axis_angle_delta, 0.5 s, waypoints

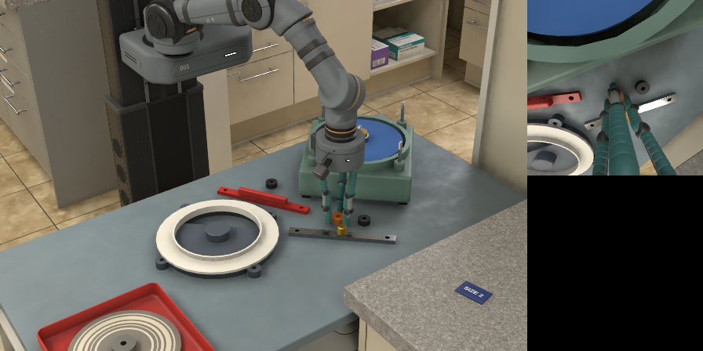R 646 72 18, -1 0 -100, 36 93 0, 29. Base. Camera 1741 -799 993, -72 45 -53, 55 84 -3

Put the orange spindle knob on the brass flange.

position: -2.3 2.9 16.6; rotation: 0.00 -0.03 1.00 8.5; gripper: 2.4
